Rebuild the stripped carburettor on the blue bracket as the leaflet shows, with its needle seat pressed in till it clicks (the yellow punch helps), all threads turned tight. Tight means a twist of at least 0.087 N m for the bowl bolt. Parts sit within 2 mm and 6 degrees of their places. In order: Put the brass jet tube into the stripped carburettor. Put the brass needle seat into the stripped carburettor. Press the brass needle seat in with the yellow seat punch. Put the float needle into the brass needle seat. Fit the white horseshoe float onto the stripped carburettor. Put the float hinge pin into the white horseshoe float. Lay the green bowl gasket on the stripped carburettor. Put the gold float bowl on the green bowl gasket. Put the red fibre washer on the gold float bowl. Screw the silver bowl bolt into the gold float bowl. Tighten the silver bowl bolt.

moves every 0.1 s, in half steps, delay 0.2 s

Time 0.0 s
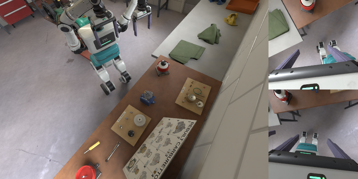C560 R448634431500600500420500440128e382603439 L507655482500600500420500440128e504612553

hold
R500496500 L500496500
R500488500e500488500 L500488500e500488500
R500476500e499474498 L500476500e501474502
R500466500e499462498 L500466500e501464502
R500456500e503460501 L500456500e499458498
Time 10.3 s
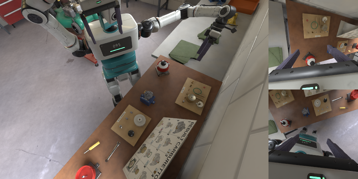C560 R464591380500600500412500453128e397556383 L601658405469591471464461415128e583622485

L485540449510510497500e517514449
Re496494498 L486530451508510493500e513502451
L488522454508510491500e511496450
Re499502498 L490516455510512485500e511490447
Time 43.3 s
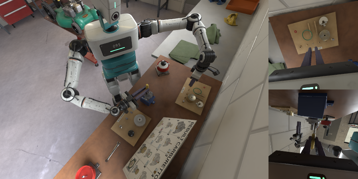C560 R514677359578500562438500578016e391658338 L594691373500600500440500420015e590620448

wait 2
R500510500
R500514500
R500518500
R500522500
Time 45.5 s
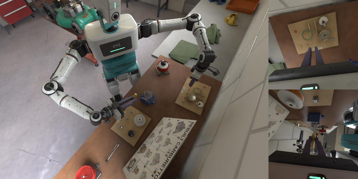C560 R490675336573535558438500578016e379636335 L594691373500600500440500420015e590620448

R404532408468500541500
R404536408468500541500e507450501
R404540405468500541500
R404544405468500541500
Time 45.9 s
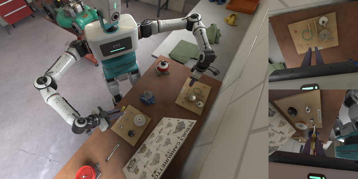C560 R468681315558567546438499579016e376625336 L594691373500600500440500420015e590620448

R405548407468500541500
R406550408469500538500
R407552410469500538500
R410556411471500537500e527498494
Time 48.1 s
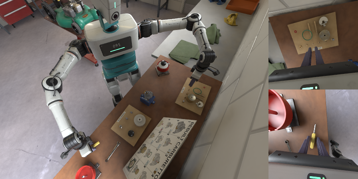C560 R421711269499600500440500580031e388623333 L594691373500600500440500420015e590619448

R486418536
R484418544502502499500
R484424544
R486436540e456476523
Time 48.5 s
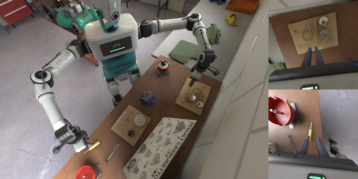C560 R419695275500600499440500580031e380614336 L594691373500600500440500420015e590619448

R489456529
R491474517
R498488508
hold
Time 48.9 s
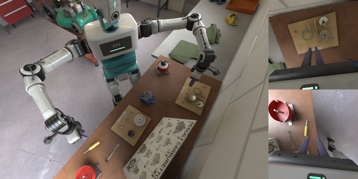C560 R416683283500600500441500580031e370608341 L594691373500600500440500420015e590619448

hold
hold
L500514500500500500503
L500530500
L500548500
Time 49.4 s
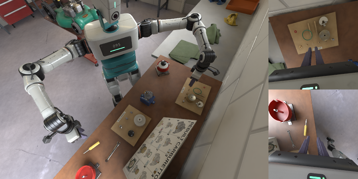C560 R416682284500600500441500580031e369607342 L594691373500600500440500420015e590619448

L500556500
L500546500
L500530500
L500514500
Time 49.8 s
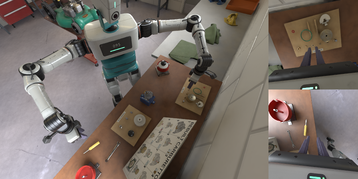C560 R416682284500600500441500580031e369607342 L594701373500600500440500420018e590622447

hold
hold
hold
hold
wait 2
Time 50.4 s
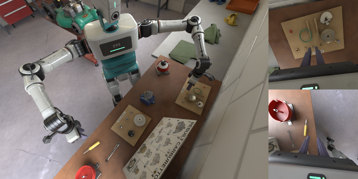C560 R416682284500600500441500580031e369607342 L594705373500600500440500420018e590623447

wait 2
L500508500
L500516500
L500518500
L500516500
L500510500
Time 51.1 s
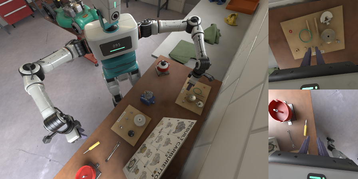C560 R416682284500600500441500580031e369607342 L594706373500600500440500420018e590623446

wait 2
L500500500500500500497
L500500500500500500497
L500500500500500500497
hold
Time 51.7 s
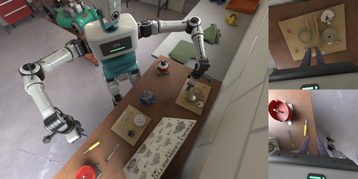C560 R416682284500600500441500580031e369607342 L594709373500600500440500420018e590624446

L500500500500500500497
hold
L500500500500500500497
hold
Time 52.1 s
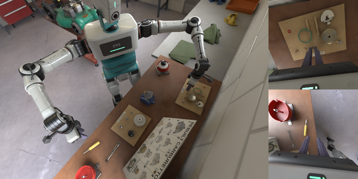C560 R416682284500600500441500580031e369607342 L594709373500600500440500420012e590624446

L500500500500500500497
hold
L500500500500500500497
hold
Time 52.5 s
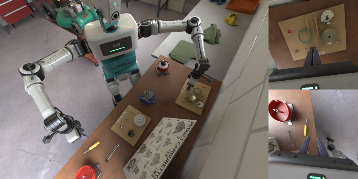C560 R416682284500600500441500580031e369607342 L594709373500600500440500420004e590624446

hold
L497486499500500500506
L490470499
L459462493
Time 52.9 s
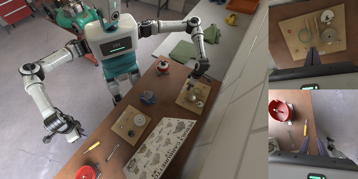C560 R416682284500600500441500580031e369607342 L594709373500600500440500420003e590624446

L427464489e497478486
L409466485e495476475
L402468485
R500500500 L397472485
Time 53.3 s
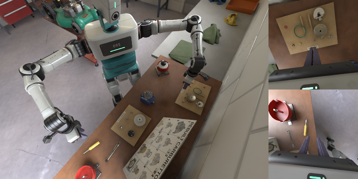C560 R416682284500600500441500580031e369607342 L582700371501600500440500420003e590621445

L396472483
L398470482
L398468482e482474444
L398470482e476466442
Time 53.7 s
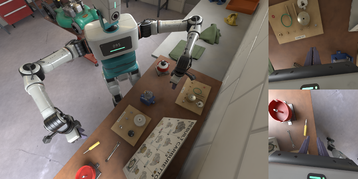C560 R416682284500600500441500580031e369607342 L560694368501600500440501420004e589617437

L400470481
L401470483
L403472484
L417478488
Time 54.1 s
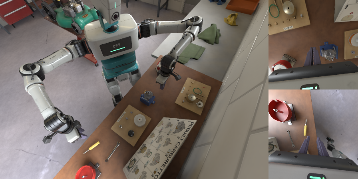C560 R416682284500600500441500580031e369607342 L537687364501600500440501420004e583611424

L437486490
L464500493
L486512496
hold
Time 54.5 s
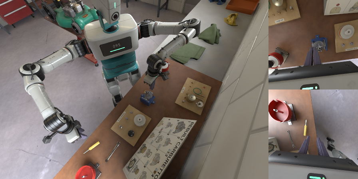C560 R416682283500600500441500580031e369607342 L520683361501600500440501420004e576607412

hold
hold
hold
hold
hold
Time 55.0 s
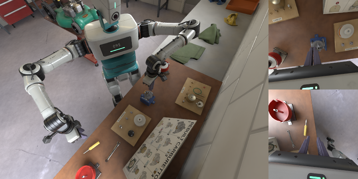C560 R416682284500600500441500580031e369607342 L520684361500600500440500420004e575607410

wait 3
L489502497e493492492
L479502496
L471502494
L468502493
L473502493
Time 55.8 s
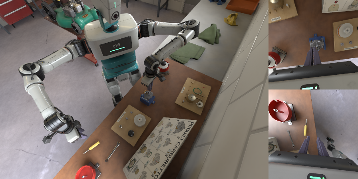C560 R416682284500600500441500580031e369607342 L517684360501600500440501420004e573606409

L479504496
L487514498
L497524499
L500526500
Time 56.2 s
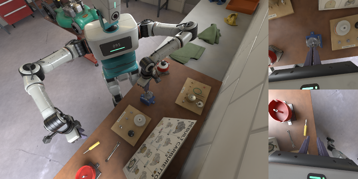C560 R416682284500600500441500580031e369607342 L511685359501600500440500420004e570606404

L500520500
hold
L501504502
hold
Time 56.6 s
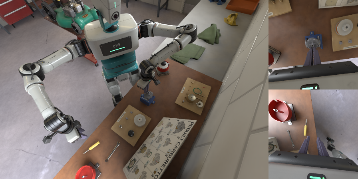C560 R416682284500600500441500580031e369607342 L511690359500600500440500420004e570608403

L500500500
L500500500500500500510
hold
hold
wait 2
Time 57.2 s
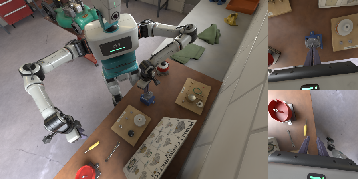C560 R416682284500600500441500580031e369607342 L511690359500600500440500420004e570609403

hold
hold
hold
hold
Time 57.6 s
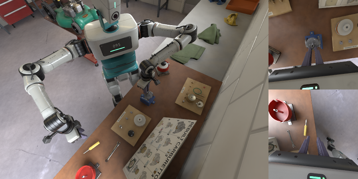C560 R416682284500600500441500580031e369607342 L511690359500600500440500420014e570609403

hold
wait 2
L500484500
L506470499500500500540
L530464492500498500540
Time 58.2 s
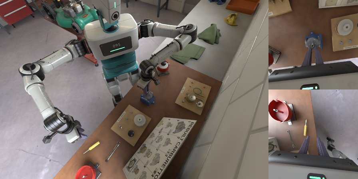C560 R416682284500600500441500580031e369607342 L511690359500600500440500420014e570609403

L558468485500494500540e522488534
L589482479501492502540e532500544
L613494472500492500540e535512545
L622506472500492500521e531516542
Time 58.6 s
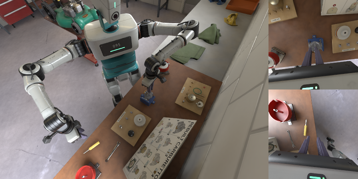C560 R416682284500600500441500580031e369607342 L520683357500600500443500418023e573606408

L623514474500490500500
L622518476501490497500
L622522479501490497500
L622526479499490498500
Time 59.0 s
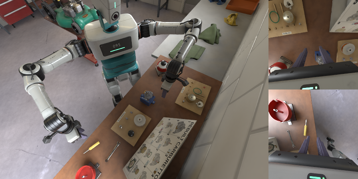C560 R416682284500600500441500580031e369607342 L547684351499600500449500414055e580610417

L622526479499490498500
L620524480499490498500e502512499
L620524480499490498500
L621524477499490498500
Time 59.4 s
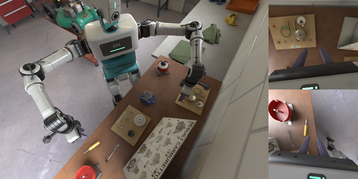C560 R416682284500600500441500580031e369607342 L575690346499600501455500411055e583616420

L613530477499492498500
L593538481498492497500
L567542485498494497500
L535538489
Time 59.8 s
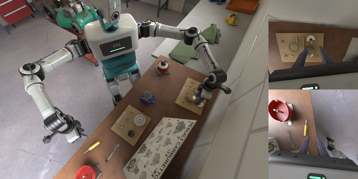C560 R416682283500600500441500580031e369607342 L600696342499600501462500408055e581621414

L509530492
L500516496
hold
hold
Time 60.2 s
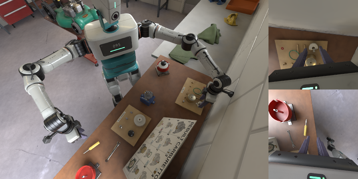C560 R416682283500600500441500580031e369607342 L607704341500600500463500407055e578627409

hold
hold
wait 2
L499512498
L499522498
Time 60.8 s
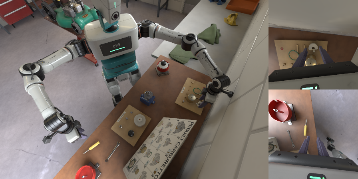C560 R416682284500600500441500580031e369607342 L607704341500600500463500407055e578627409

L499526498
L502524499
hold
L500504500
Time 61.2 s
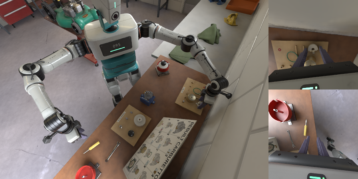C560 R416682284500600500441500580031e369607342 L607708340500600500463500407055e577629408

hold
L500500500500498500497
hold
L500500500
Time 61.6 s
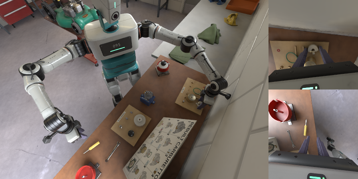C560 R416682284500600500441500580031e369607342 L607710340500600500464500407055e577630408

hold
L500500500500500500497
hold
L500500500500500500497
